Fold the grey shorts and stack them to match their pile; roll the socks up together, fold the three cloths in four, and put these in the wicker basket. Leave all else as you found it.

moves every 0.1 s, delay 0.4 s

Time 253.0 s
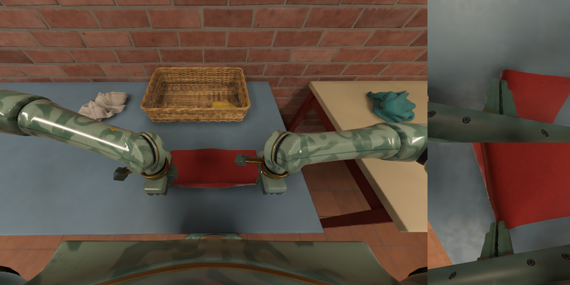C556 R537618291500600500501500600002e609556289 L462619291500600500501500600002e395538300 E500556

hold
hold
R500499500500500500526 L500499500500500500526
hold
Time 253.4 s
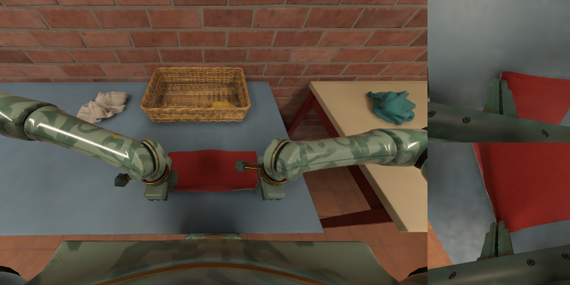C556 R537621289500600500501500600002e609558288 L462621289500600500501500600002e395541300 E500556

hold
hold
R500500499500500500528 L500500499500499500528
hold
hold
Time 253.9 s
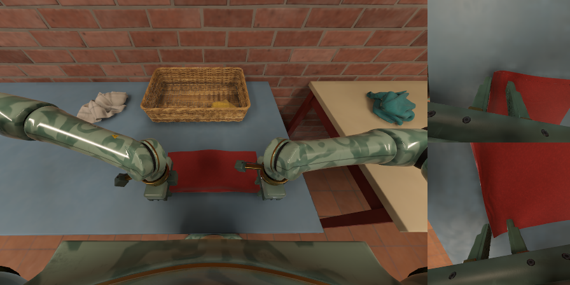C556 R537621289500600500501500600028e609558288 L462621289500600500501500600028e395541300 E500556

hold
hold
hold
R500493500 L500493500
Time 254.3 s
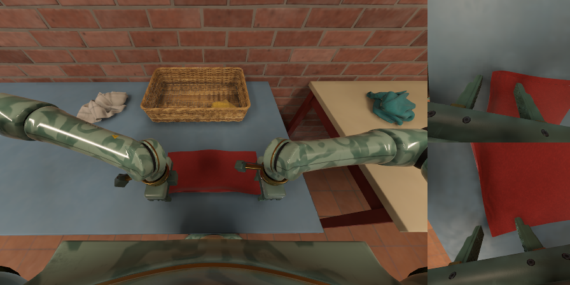C556 R537621289500600500501500600056e609558288 L462621289500600500500500600056e395541300 E500556

R500486500 L500486500
R500483500 L500482500
R501482500500500500503 L499481500500501500503
R502480503 L498480503
R503478508500500500503 L497479507500500500500
R505477514 L495478513
